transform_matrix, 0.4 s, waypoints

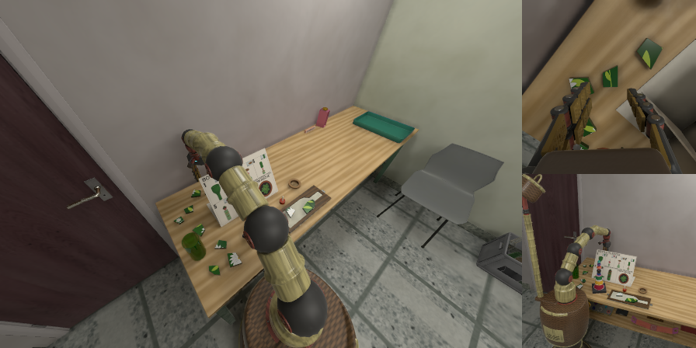R 816 -69 140, 0 0 -100, -71 -70 0, 56. Base. Camera 46 138 891, 54 -46 -71, -64 -77 1
matrix: 0.702 -0.712 -0.004 0.816 -0.712 -0.702 0.001 -0.069 -0.003 0.002 -1.000 0.140; gripper: 0.056
base: 0.000 0.000 0.000

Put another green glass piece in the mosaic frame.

matrix: 0.692 -0.721 -0.001 0.814 -0.721 -0.692 -0.005 -0.069 0.003 0.004 -1.000 0.058
